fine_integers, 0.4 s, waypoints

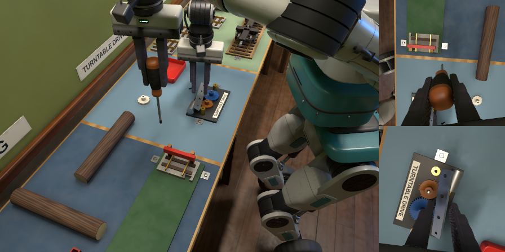R 407 -75 860, 0 0 -100, 98 -21 0, 27. L 520 120 1055, 0 0 -100, 98 -18 0, 29. Base. Camera 450 640 1455, -1 -68 -73, -100 3 -2
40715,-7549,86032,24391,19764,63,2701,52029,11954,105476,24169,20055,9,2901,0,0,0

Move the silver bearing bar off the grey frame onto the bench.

40667,-7623,83414,24399,19754,26,2700,52036,11950,105499,24170,20058,8,6,-14,-1,0
